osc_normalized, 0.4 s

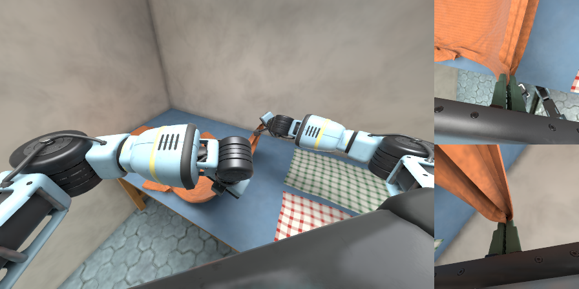R 665 -428 1043, 84 -22 -50, 54 50 68, 2. L 345 -99 1050, 33 2 -94, -70 -66 -26, 4. Base. Head -14 40. Camera 91 -21 1453, 74 -19 -64, -25 -97 0

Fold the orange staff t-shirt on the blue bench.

[0.072, 0.087, 0.000, 0.000, 0.000, 0.000, 1.00, 0.076, 0.081, -0.003, 0.000, 0.000, 0.000, 0.87, -0.073, -0.074, -0.001, 0.000, 0.000]
